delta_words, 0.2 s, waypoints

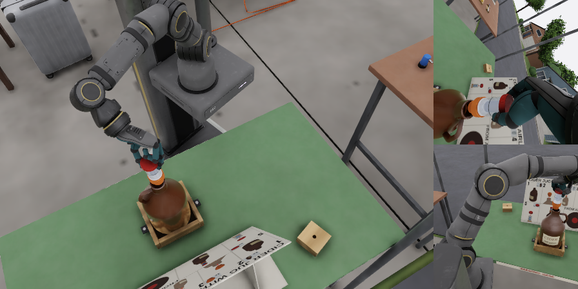R -194 742 431, 2 92 -39, 98 -10 -17, 18, tips 13 17 104, 12 59 105, 5 38 53. Base. Camera 1066, -4 84 55, 100 5 0

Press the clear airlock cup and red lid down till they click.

R down 4 near 1 tipleft 2 close 15t502534487i506468486m500500500 B500500500
